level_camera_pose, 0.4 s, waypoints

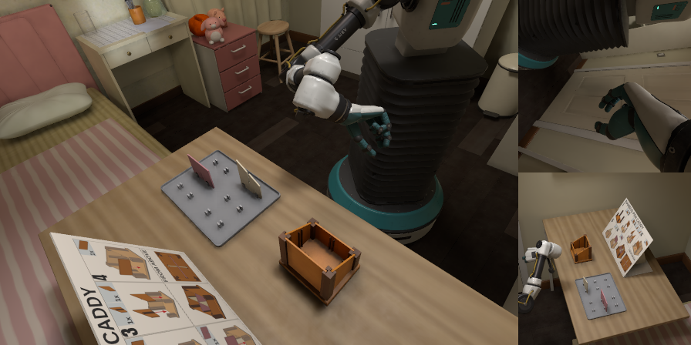R 241 494 547, 45 76 -47, 76 -5 65, 27, tips 15 26 125, 24 68 126, 6 68 126, -10 40 66, -22 39 59. Base. Camera 601, -8 71 70, 99 11 0
R560624387545576453576495565027t500500500i500500500m500500500r500500500l500500500 B500500500

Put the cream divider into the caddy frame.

R557620386539576449582496557027l500500499
